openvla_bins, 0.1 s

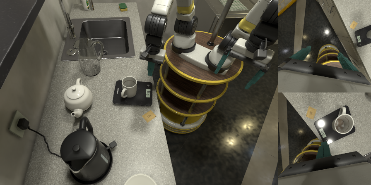R 58 -102 824, -3 60 80, -96 -24 15, 0. L 362 -59 620, -3 59 81, -78 -52 35, 110. Camera 757, 3 -59 -81

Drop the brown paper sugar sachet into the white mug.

127 141 119 128 120 117 37 128 128 128 128 128 128 255
